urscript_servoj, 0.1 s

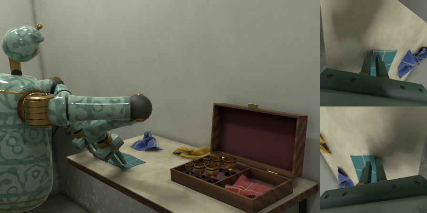R joints 97 31 -117 131 67 -96 48, 431 -113 26, 51 1 -86, -86 -6 -50, 13. L joints 100 28 -119 130 70 -95 56, 429 106 24, 49 1 -87, 87 4 49, 13. Torso joints 262. Base. Camera -330 -1466 586, 57 79 -21, 80 -60 -8
servoj([1.6992, 0.5456, -2.0413, 2.2925, 1.1705, -1.6797, 0.8364]) # right
rq_move(225) # right
servoj([1.7423, 0.4848, -2.0781, 2.2695, 1.2138, -1.6663, 0.9739]) # left
rq_move(225) # left
set_torso([0.262])
set_base([0.000, 0.000, 0.0000])

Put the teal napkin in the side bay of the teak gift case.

servoj([1.7112, 0.5479, -2.0325, 2.2887, 1.1861, -1.6733, 0.8227]) # right
rq_move(195) # right
servoj([1.7546, 0.4905, -2.0701, 2.2670, 1.2275, -1.6587, 0.9579]) # left
rq_move(195) # left
set_base([0.000, 0.000, -0.0001])
